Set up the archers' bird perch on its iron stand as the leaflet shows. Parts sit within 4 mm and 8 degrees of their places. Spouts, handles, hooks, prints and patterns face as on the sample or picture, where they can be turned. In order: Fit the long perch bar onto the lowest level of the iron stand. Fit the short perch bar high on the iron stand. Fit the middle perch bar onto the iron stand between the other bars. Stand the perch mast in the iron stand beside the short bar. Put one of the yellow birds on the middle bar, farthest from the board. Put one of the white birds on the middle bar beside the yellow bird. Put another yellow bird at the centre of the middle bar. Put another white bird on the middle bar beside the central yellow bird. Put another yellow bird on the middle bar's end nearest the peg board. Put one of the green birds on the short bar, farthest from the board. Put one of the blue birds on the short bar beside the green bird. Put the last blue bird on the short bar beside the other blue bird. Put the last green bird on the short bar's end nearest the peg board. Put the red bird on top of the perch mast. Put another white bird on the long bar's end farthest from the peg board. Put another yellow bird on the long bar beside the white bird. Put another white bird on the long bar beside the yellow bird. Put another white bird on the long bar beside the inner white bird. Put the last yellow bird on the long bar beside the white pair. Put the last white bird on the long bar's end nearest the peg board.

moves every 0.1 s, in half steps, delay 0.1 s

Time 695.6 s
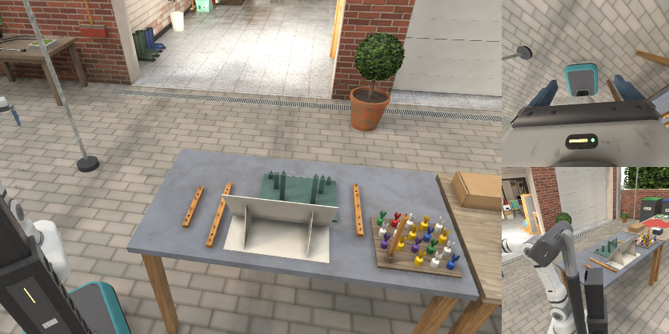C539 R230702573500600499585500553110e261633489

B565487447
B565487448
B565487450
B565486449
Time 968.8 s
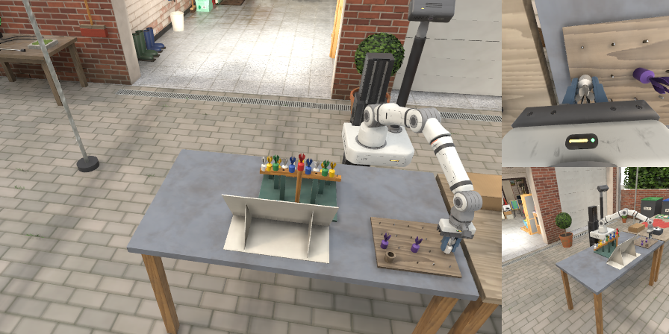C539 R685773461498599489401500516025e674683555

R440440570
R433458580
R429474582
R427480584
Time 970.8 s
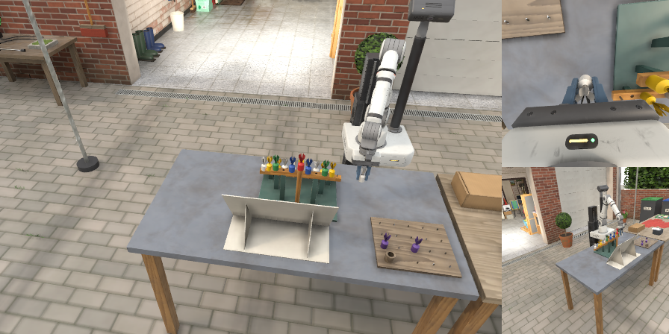C539 R614753545499599488401501516025e648636617

R427496584
R431506580
R448524560
R467538535
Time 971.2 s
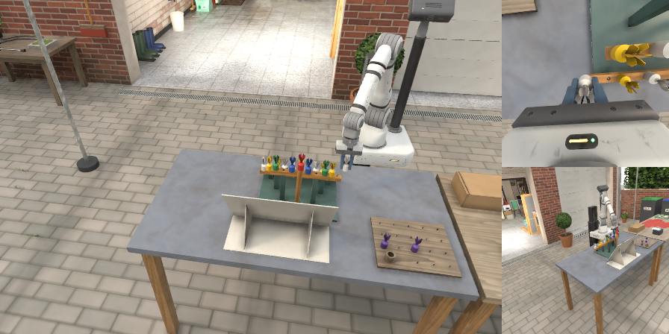C539 R601754560499599488401501516025e646635623

R484536515
R496522504
R500508500500502500500
hold
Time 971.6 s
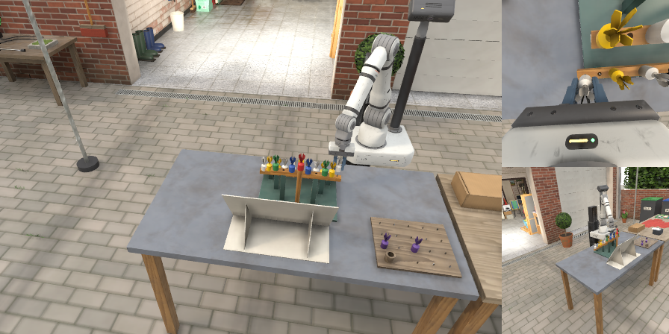C539 R599759562499599488401501516025e643636620

hold
hold
R500514498
R500530496
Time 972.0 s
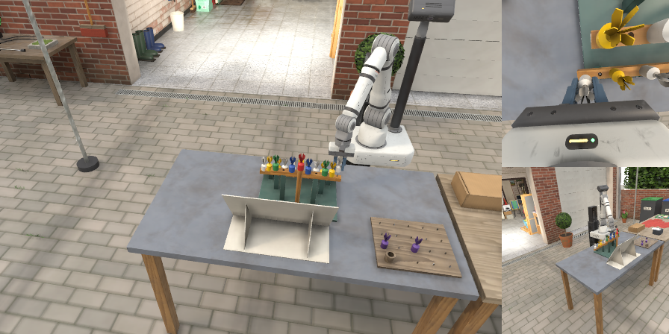C539 R599760562499599488401501517025e643636620

R500538496
R500534498
R500526500
R500522500
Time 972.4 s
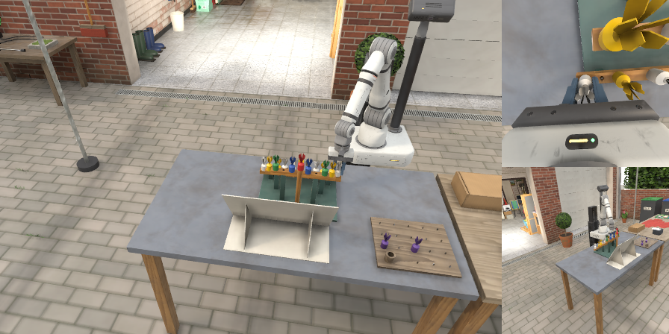C539 R599767561499599489401501517025e639638615

R500512500
hold
hold
R500500500
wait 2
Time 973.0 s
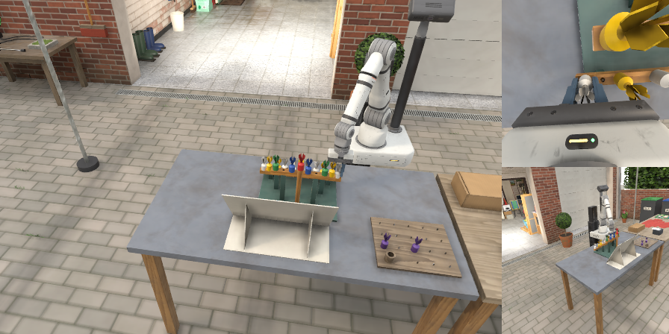C539 R599768561499599488401501517025e639638615

hold
R500500500500500500517
hold
hold
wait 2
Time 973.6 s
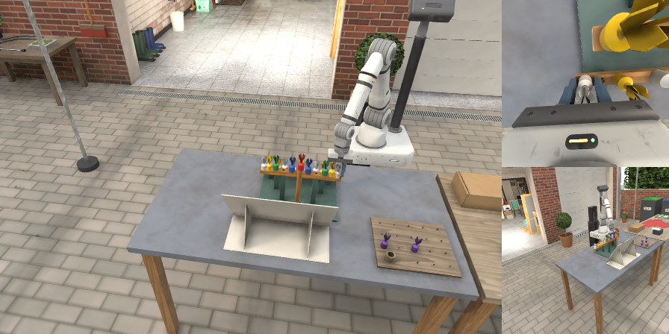C539 R599768561499599488401501517042e639638615

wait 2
R500496500
R500486500
R500466500
R500440500
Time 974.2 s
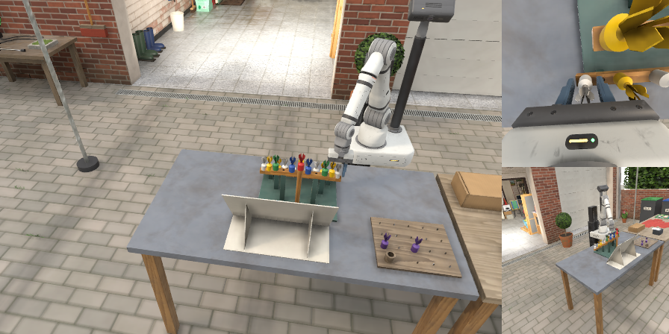C539 R599765561499599488401501517042e640638616

R500408500
R500388500
R500378502
R500380506
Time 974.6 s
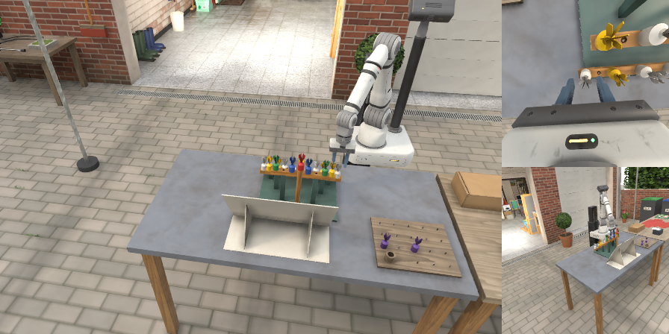C539 R599748561499599488401501517042e649634628

R503386516
R505410528
R507460538
R505504534
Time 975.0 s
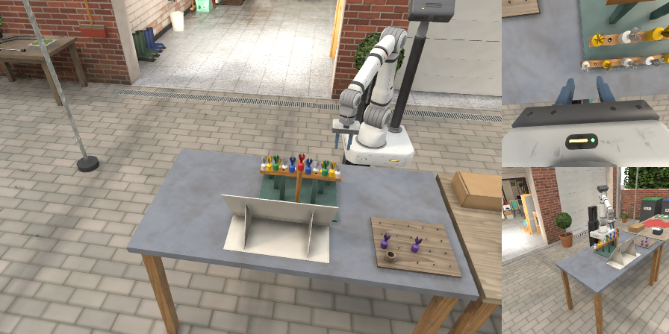C539 R599727565499599488401501517042e657632638

R503522520
R500516506
hold
hold
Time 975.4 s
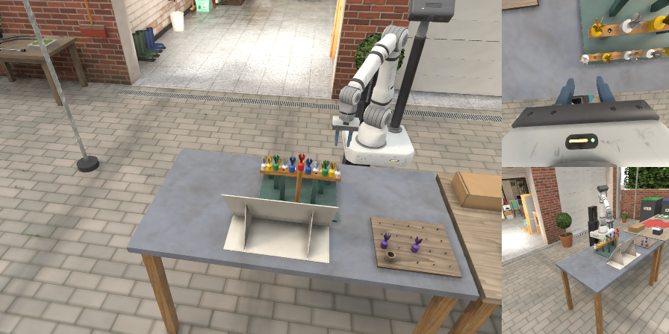C539 R600730569499599488401501517042e658632638

hold
hold
hold
hold
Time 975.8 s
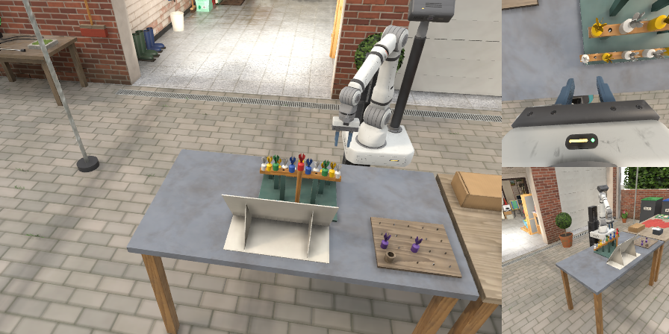C539 R600730569499599488401501517042e658632638

hold
hold
hold
hold
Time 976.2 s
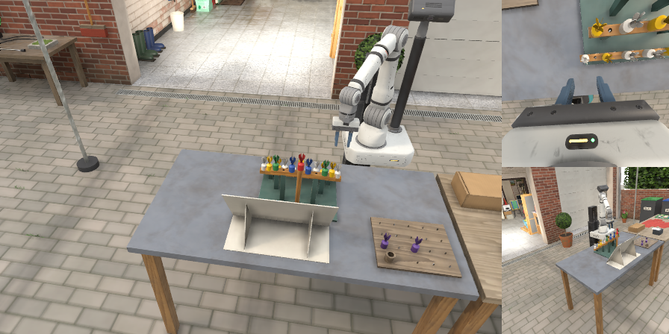C539 R600730569499599488401501517042e658632638

done
